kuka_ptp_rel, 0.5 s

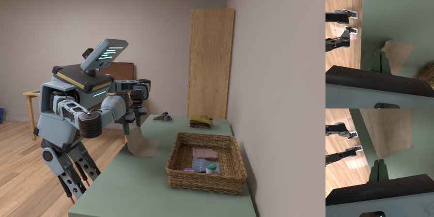R joints 103 40 -77 131 -97 93 0, 374 -116 136, 8 13 -99, 100 -1 8, 2. L joints 112 41 -93 131 81 -82 0, 373 121 103, 8 -10 -99, 100 0 8, 2. Torso joints 424. Base. Camera 821 -1345 622, -18 95 -25, 98 19 1

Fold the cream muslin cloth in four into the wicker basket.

R: PTP_REL {A1 -0.63, A2 0.02, A3 -0.28, A4 -0.49, A5 0.05, A6 -0.27, A7 -0.44}
R: GRIP(0.1)
L: PTP_REL {A1 -0.66, A2 -0.16, A3 -0.19, A4 -0.38, A5 0.36, A6 0.18, A7 -0.11}
L: GRIP(0.0)
